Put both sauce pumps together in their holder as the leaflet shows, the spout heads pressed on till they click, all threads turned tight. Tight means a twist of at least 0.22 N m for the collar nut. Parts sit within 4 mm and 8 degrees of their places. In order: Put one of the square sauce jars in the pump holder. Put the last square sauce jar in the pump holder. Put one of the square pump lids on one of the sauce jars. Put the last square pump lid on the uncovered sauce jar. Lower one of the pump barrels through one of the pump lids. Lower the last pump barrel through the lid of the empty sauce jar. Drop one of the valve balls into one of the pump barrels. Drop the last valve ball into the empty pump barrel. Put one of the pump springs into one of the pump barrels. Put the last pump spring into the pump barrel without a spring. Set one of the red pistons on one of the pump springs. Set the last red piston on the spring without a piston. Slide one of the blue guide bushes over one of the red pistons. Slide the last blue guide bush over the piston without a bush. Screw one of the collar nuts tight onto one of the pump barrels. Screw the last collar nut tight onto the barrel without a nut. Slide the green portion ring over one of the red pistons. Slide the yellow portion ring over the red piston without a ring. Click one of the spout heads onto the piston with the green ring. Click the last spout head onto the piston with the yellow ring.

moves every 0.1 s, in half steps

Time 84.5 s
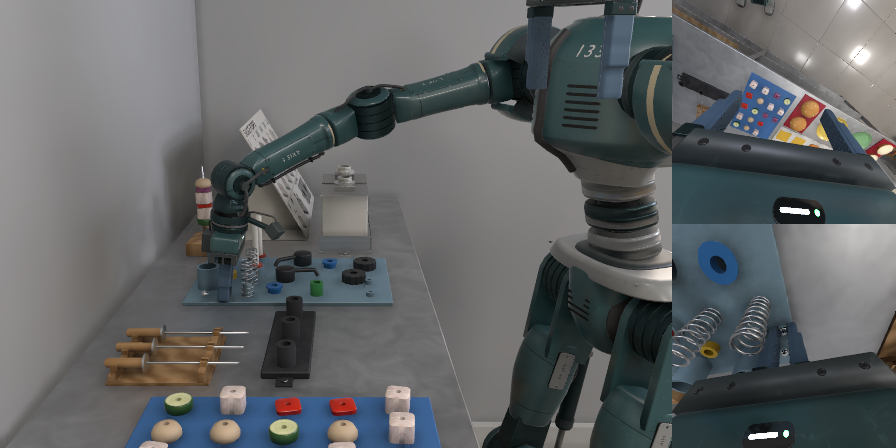C516 R448616532488599500501500400013e515537571 L557517422500600501528500404110e622491399

R501492499
R501474499
R501448504
R504422510
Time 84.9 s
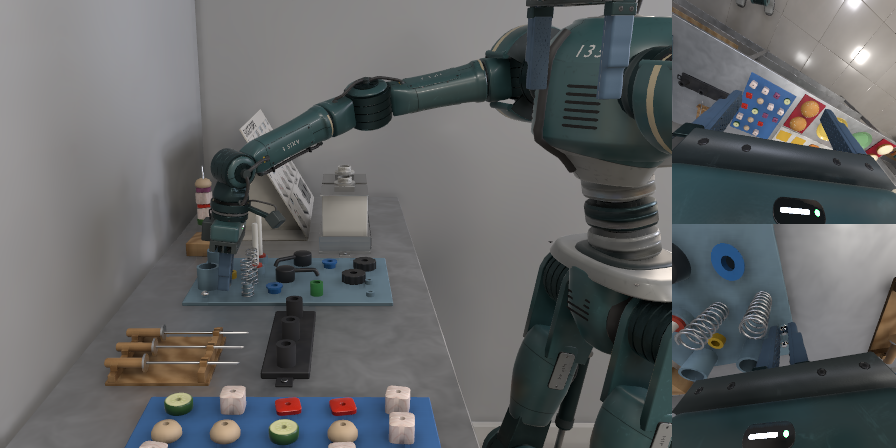C516 R449608532488599500501500400013e514533574 L557517421500600501528500404110e622491399

R511412530500502500500
R522416553499504499500
R532430576499506499500e504438608
R539444589499506499500
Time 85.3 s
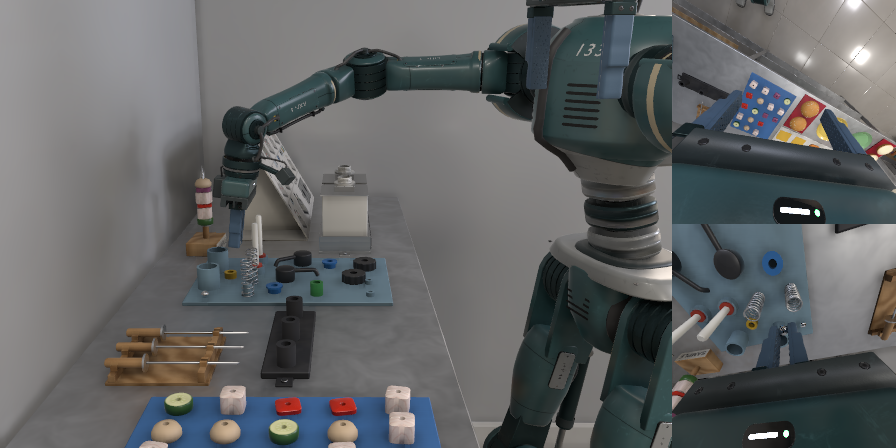C516 R453592544488599500498500400013e513520592 L557516422500600501528500404110e623491399

R543456597499506499500
R545466600499508499500
R544468601500508500500
R542474602501506499500
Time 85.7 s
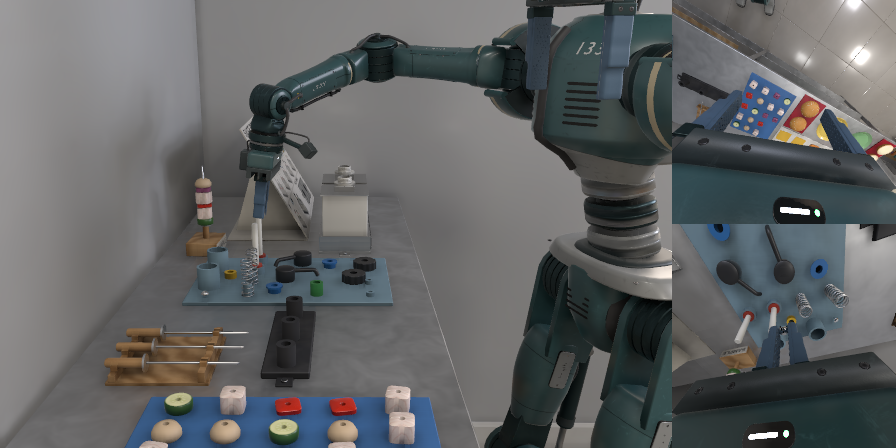C516 R461585562487599500493499400013e520514615 L557517422501600501528500404110e623491399

R544476604500506497500
R544478604500506497500
R545480605501508499500
R545482602501508499500
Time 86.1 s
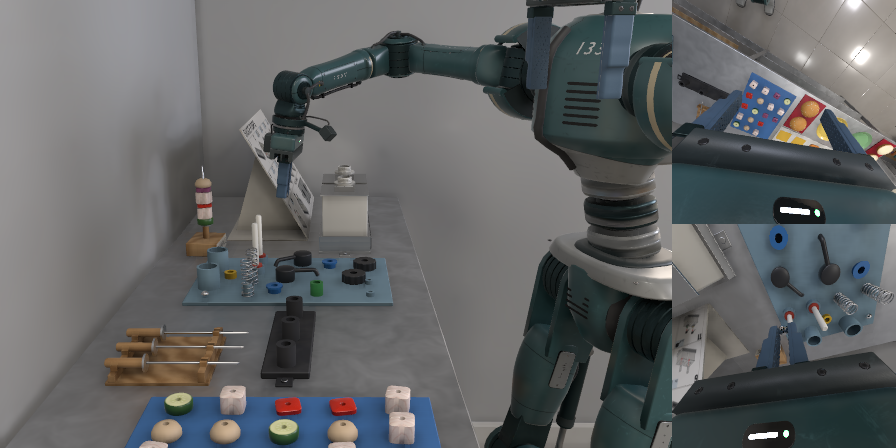C516 R470580584488599501489500401013e533513634 L557517422500600501528501404110e623491399

R545482602500506500500
R545482602499506499500
R544482604500508497500
R542482602501508499500
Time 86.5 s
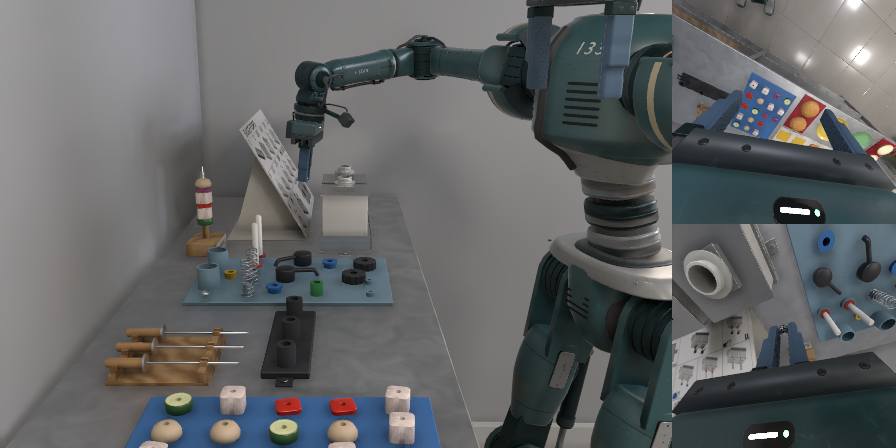C516 R481576608489599502483500401013e549515647 L557517422500600501528501404110e623491399

R542484602500506500500
R545486605500506500500
R545486605501506499500e577528530
R544488604501508499500e573530523
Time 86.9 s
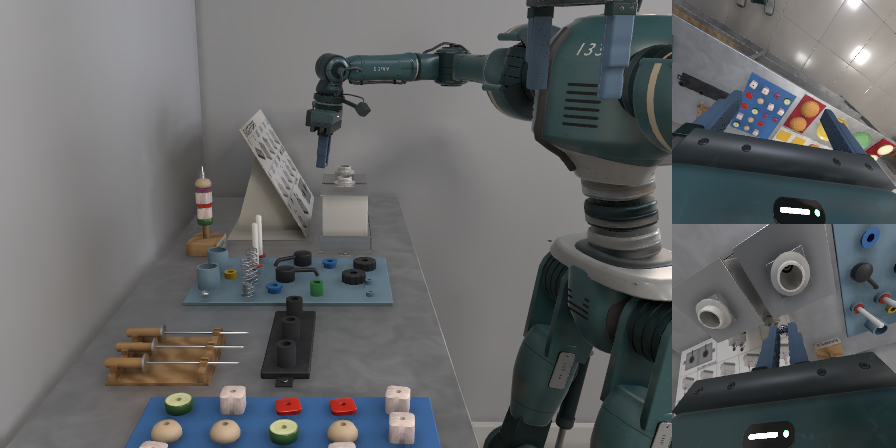C516 R489573627488599502480499402013e566520655 L557517422500600501528500404110e623491399

R541492598501508499500e566532516
R537496588500506500500
R530504568500504500500
R519512545
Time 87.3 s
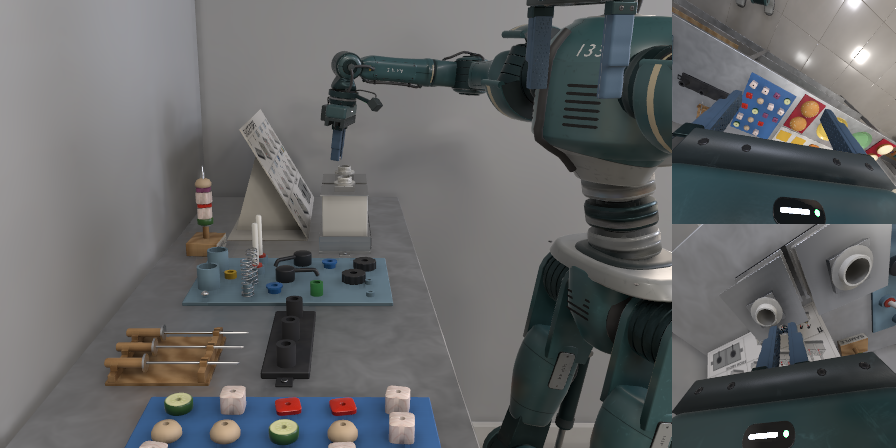C516 R497572645488599502475499403013e578525658 L557516422500600501528500404110e622491399

R509510522501502499500
R502506509
hold
hold
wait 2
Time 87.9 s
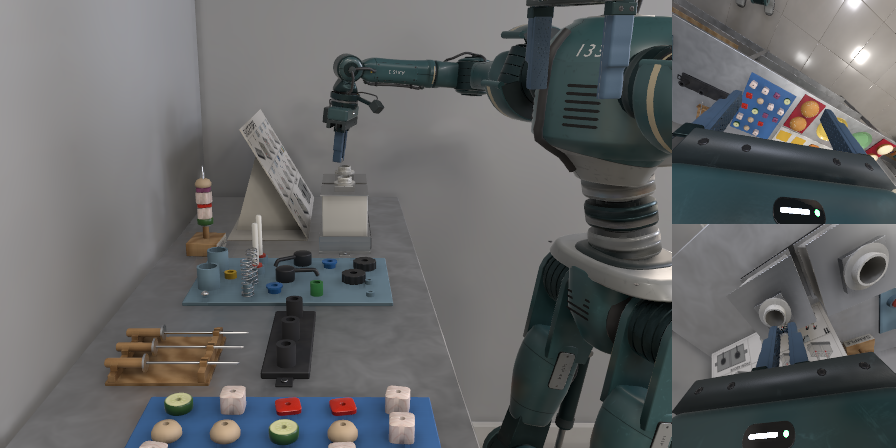C516 R498574648489599503474500403013e579526658 L557517422500600501528500404110e622491399

R510502507
R519504512
R518508511
R507510505
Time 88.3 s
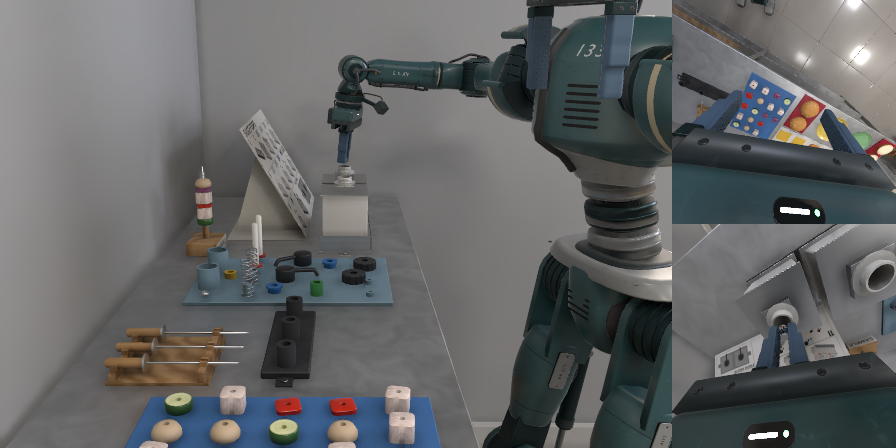C516 R501575650489599503474500403013e582527658 L558516422500600501528500404110e622491399

R501512501
R500512500
R501508501
hold
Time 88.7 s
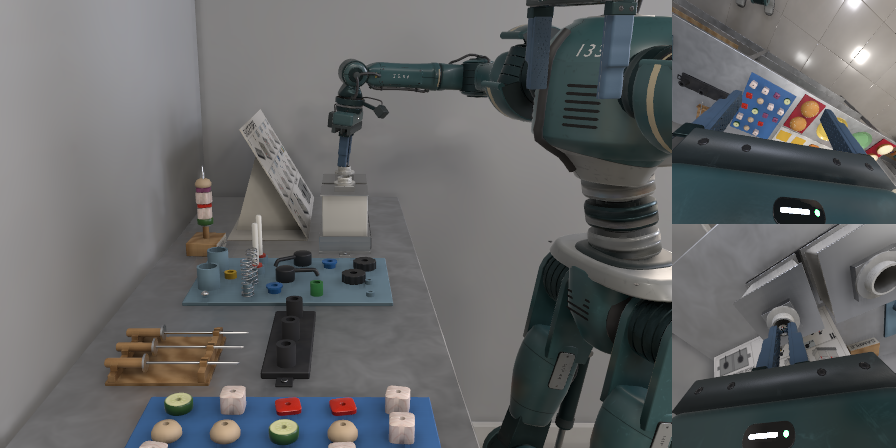C516 R501577650489599503475500403013e582527658 L557517422500600501528500404110e622491399

hold
hold
R499500499500500500515
hold
R500500500
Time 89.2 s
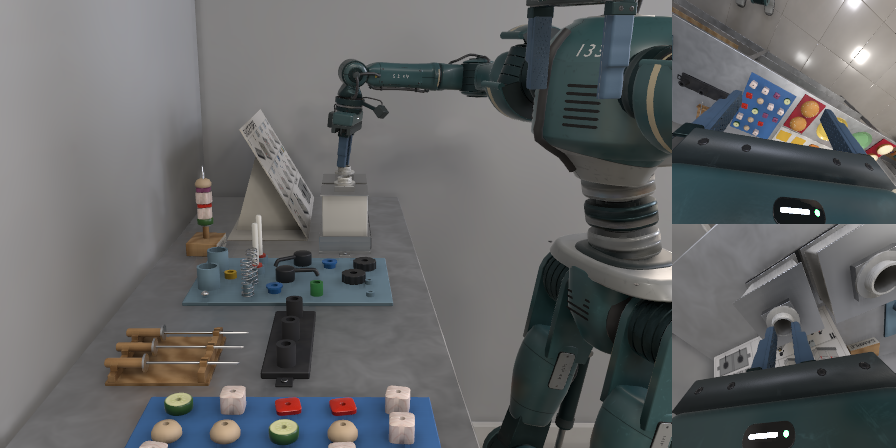C516 R500577650489599503475500403026e582527658 L557517422500600501528500404110e622491399

hold
hold
hold
R499494496
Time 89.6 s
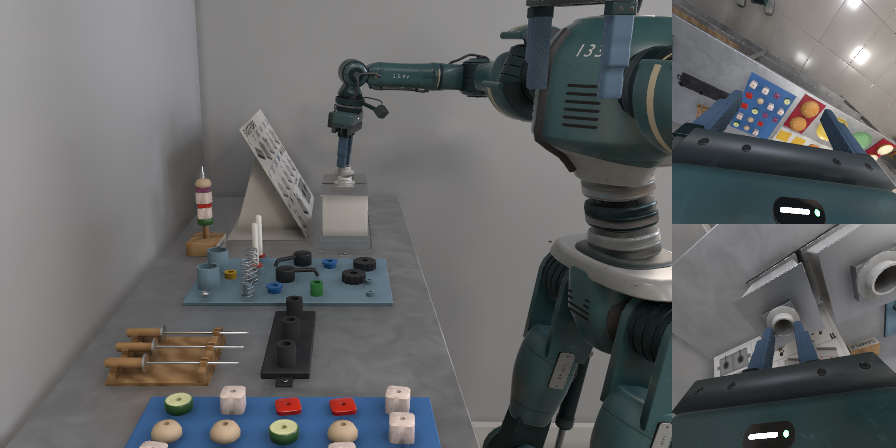C516 R501577650489599503475500403028e582527658 L557517422500600501528500404110e622491399

R493484490
R483480472501498501500
R468484448501494504500
R455494424501492504500
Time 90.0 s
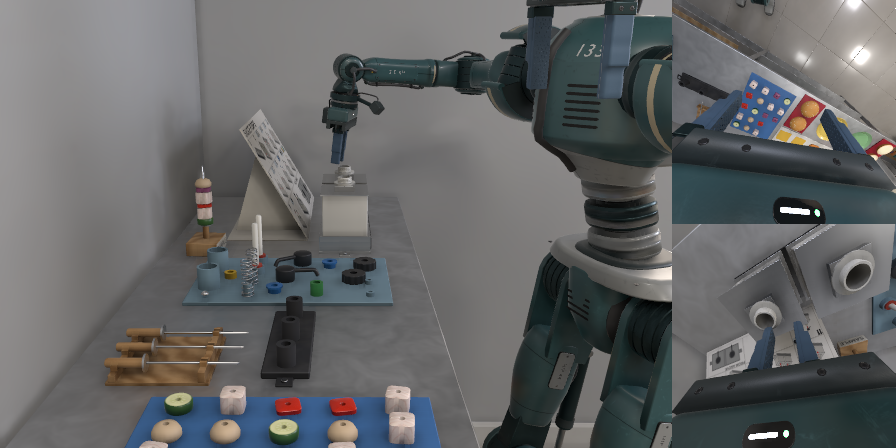C516 R496573642487599503477500403028e579525658 L557517422500600501528500404110e622491399

R447502410501492504500
R442506404500492506500
R440510405501492507500
R439512407501492507500
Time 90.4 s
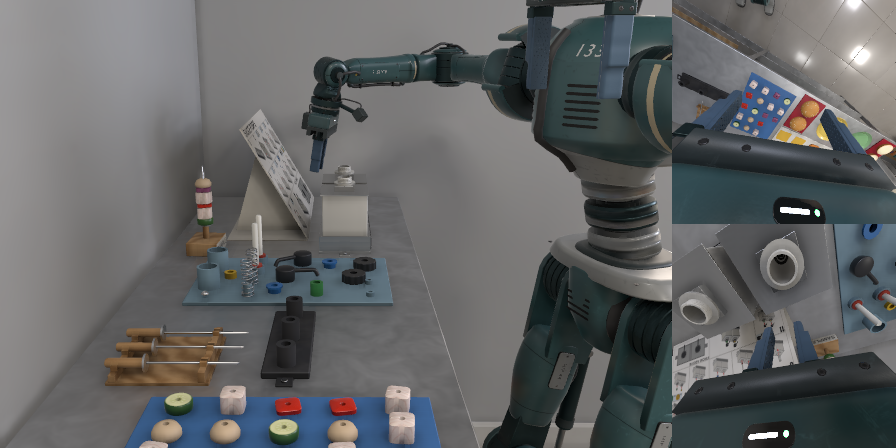C516 R484575623483598504483501402028e564520655 L557517422500600501528500404110e622491399

R439514407501490507500
R439514407500490506500e423472457
R440514408500492506500
R439512410500492508500
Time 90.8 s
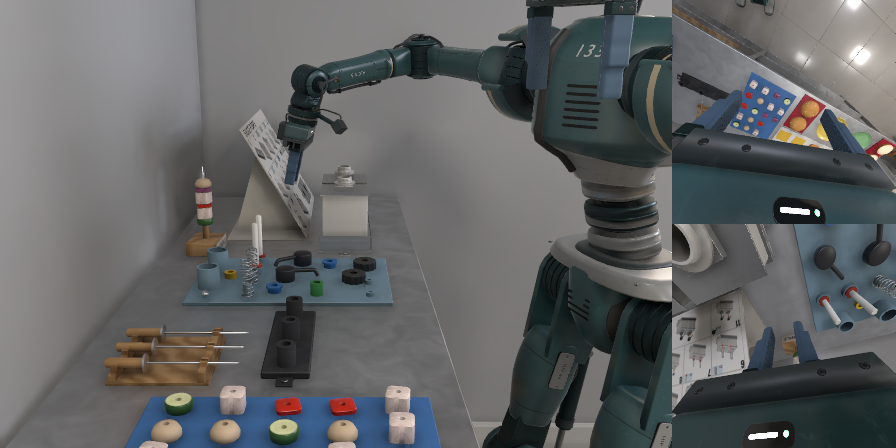C516 R471578603479598503489501401028e547514646 L557517422500600501528500404110e622491399

R442518407500492508500
R442518407501492507500
R442520407500492506500
R442522407500490506500
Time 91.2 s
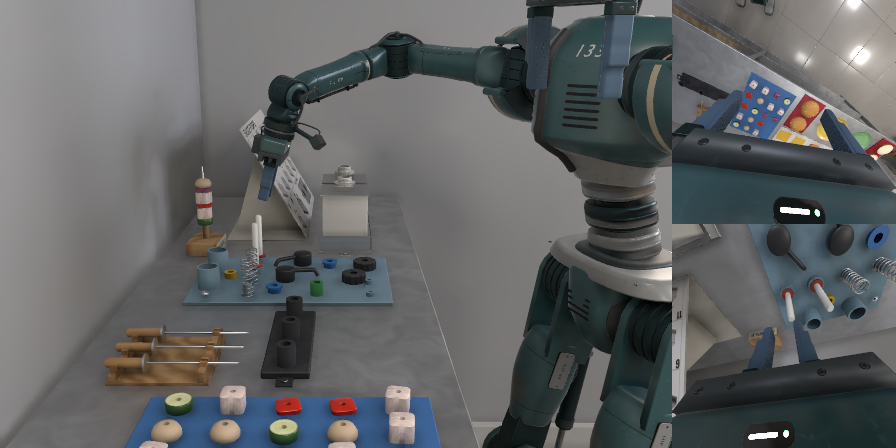C516 R459582584475597502494500400028e532513633 L557517422500600501528500404110e622491399

R445524407498490507500
R448526404500492508500e447508418
R450530404501492507500e453508413
R453534405501492507500
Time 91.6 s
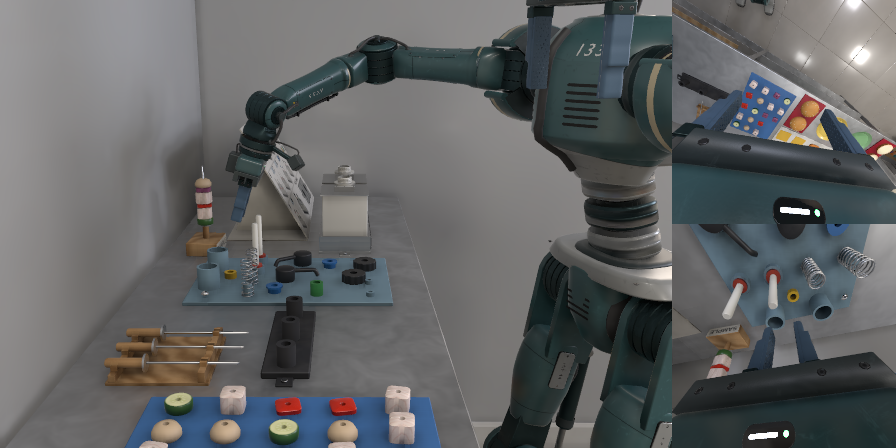C516 R449588564470596500501501400028e520515615 L557517422500600500528500404110e622491399

R456536405500492506500
R460540406498492507500
R464544408498492507500
R470548414501492507500
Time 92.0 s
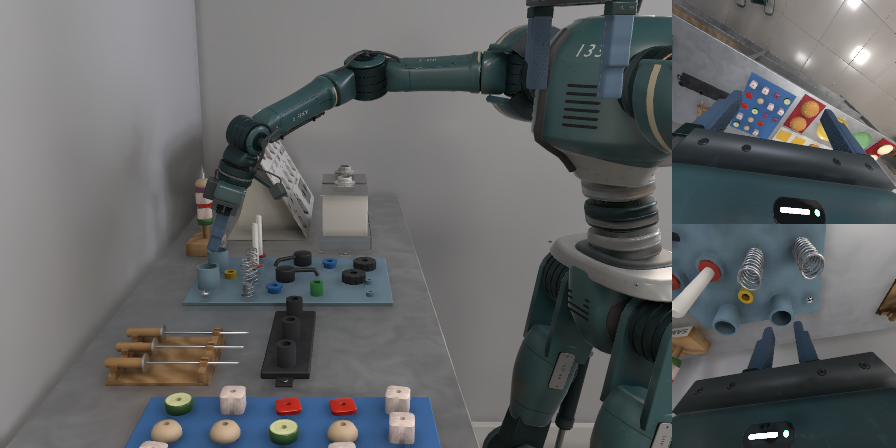C516 R441597544467594498506500400028e513521596 L557516422500600501528500404110e622491399

R478548425500494506500
R485542446500496506500
R490532468500498503500
R495520486
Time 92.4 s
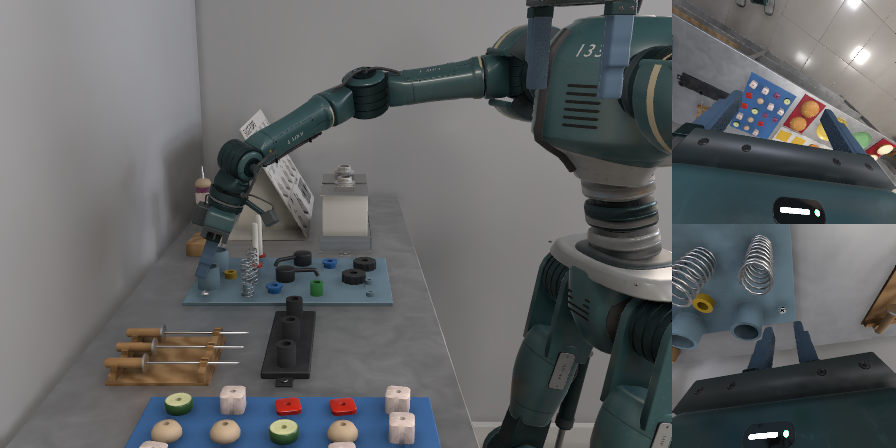C516 R438604534465594497509500400028e513529582 L557517421500600501528500404110e622491399

R499510496
hold
hold
hold
hold
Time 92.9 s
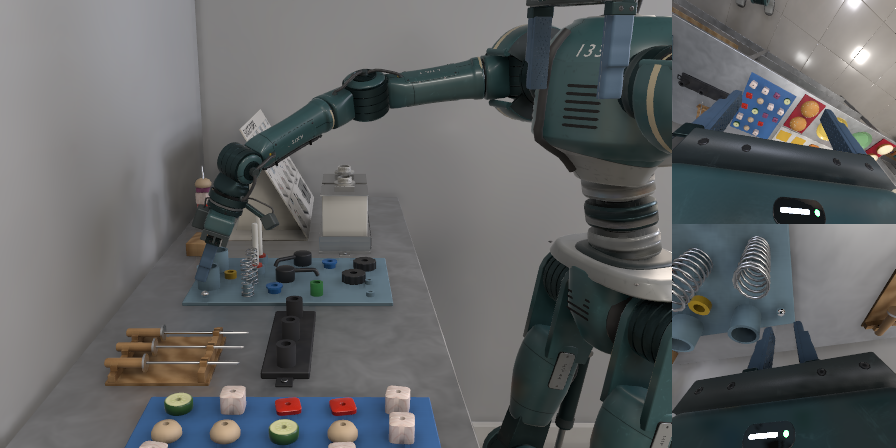C516 R438606533465594497509500400028e513530581 L557517422500600501528500404110e622491399

R499512501501498501500
R497524503
R498534504
R499536501
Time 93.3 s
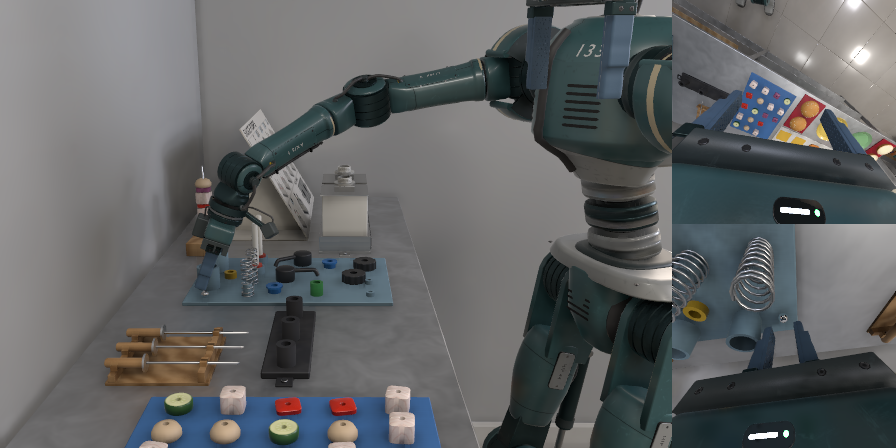C516 R437611534464593497510501400028e513532579 L557517422500600501528500404110e622491399

R500532500
R501524499
R500512500
hold
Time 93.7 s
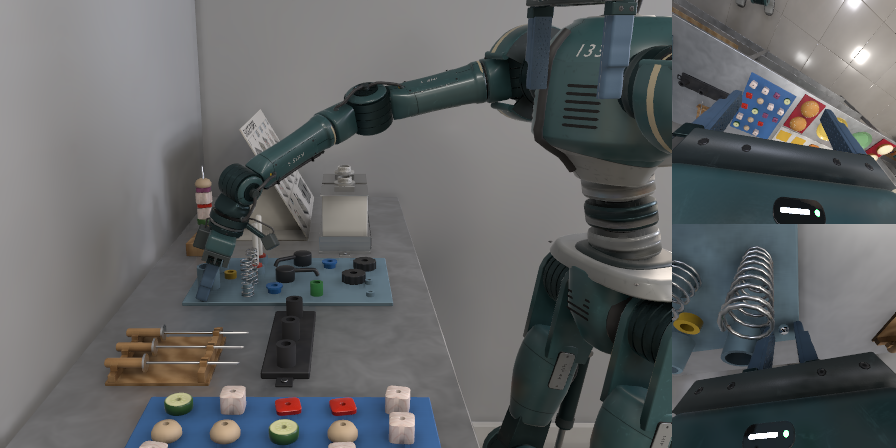C516 R438615534464593497509500400028e514536577 L557517422500600501528500404110e622491399

hold
hold
R500498500500500500482
hold
hold
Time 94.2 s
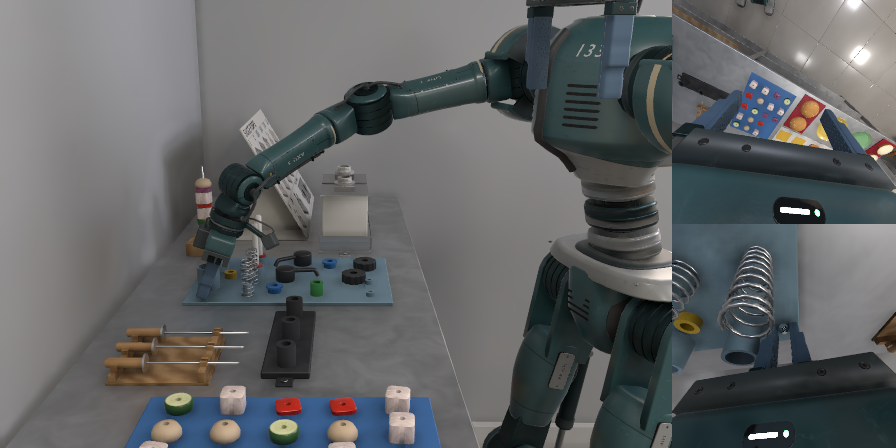C516 R438615534464593497510500400017e514536577 L557517422500600501528500404110e622491399

hold
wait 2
R500492500
R501476501
R505450509
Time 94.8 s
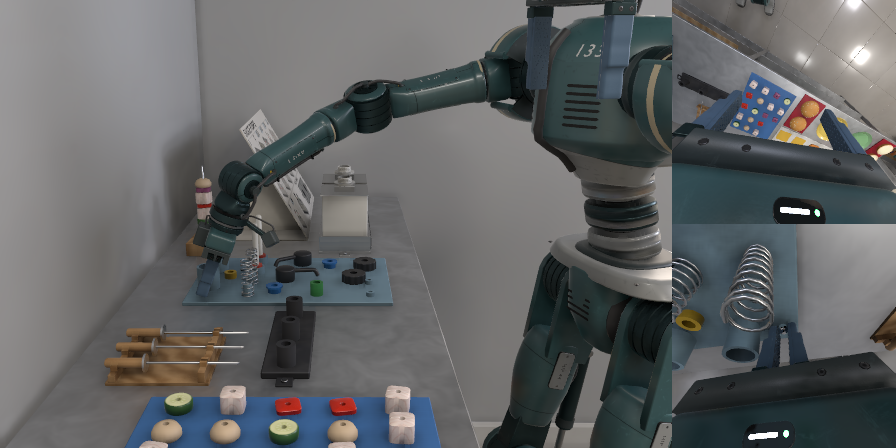C516 R438614534464593497510500400013e513534579 L557517422500600501528500404110e622491399

R516428523
R529416541
R541420557497500500500
R551428567
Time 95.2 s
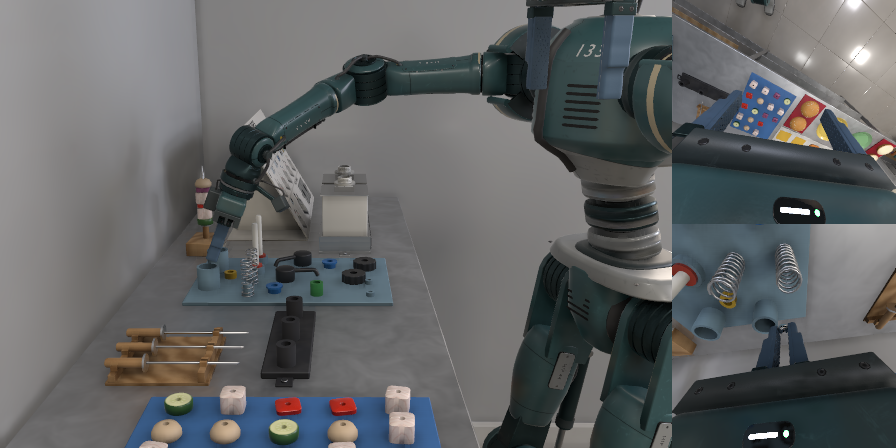C516 R443597541463593497510500400013e513522595 L557517421500600501528501404110e622491399

R558440575
R560448578e537456602
R562454582e545464600
R563460583e551472594
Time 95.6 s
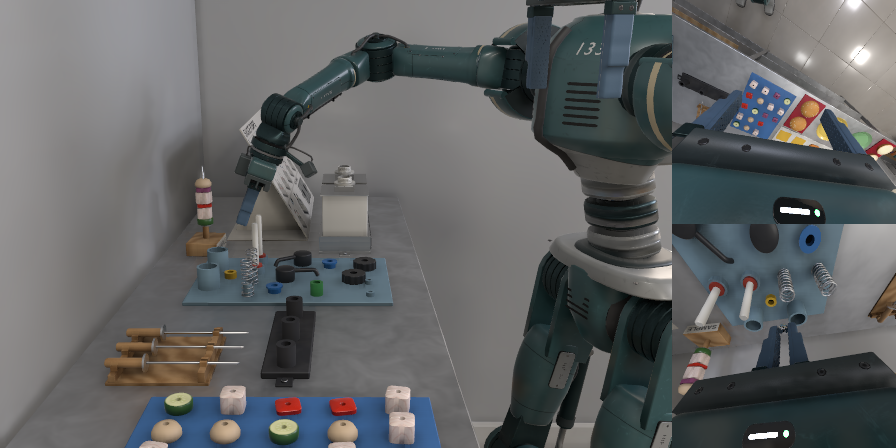C516 R455585557463593496510500400013e521512617 L557516422500600501528500404110e623491399

R566466586
R566468586
R565472589
R565474589
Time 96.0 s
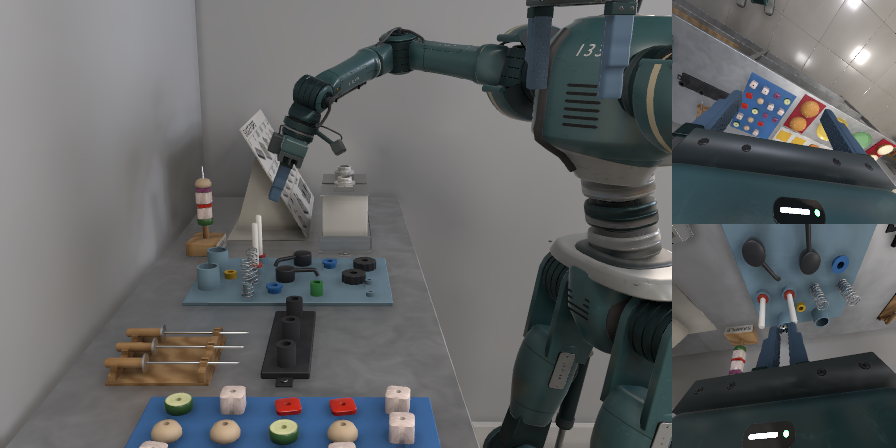C516 R468578575463593496510500400013e535511636 L557517422500600501528501404110e622491399

R565476589500500497500
R565478589
R567480591
R567484591
